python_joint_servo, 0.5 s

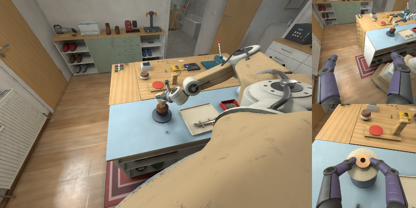R joints 71 70 -111 117 -15 -61 -146, 428 -426 1076, 70 -30 -65, -39 -92 0, 28, tips 0 -25 145, 0 19 146. L joints 79 111 -60 103 -61 52 153, 296 491 1345, 55 -66 -51, -73 -67 8, 126, tips 0 75 146, 0 -74 147. Torso joints 713. Base. Head -42 48. Camera 56 -26 1583, 50 -46 -74, -67 -74 1
right.servo_j([1.245, 1.222, -1.932, 2.043, -0.253, -1.064, -2.553])
right.gripper.move(0.028)
right.move_thumb(0.000, -0.025, 0.145)
right.move_index(0.000, 0.019, 0.146)
left.servo_j([1.375, 1.932, -1.052, 1.789, -1.064, 0.915, 2.675])
left.gripper.move(0.126)
left.move_thumb(0.000, 0.075, 0.146)
left.move_index(0.000, -0.074, 0.147)
torso.move(0.713)
base.move(0.000, 0.000, 0.000)
head.move(-0.732, 0.846)

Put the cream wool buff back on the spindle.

right.servo_j([1.244, 1.235, -1.943, 2.048, -0.232, -1.067, -2.567])
right.gripper.move(0.013)
right.move_thumb(0.000, -0.004, 0.137)
right.move_index(0.000, -0.012, 0.131)
left.servo_j([1.376, 1.932, -1.052, 1.791, -1.065, 0.914, 2.676])
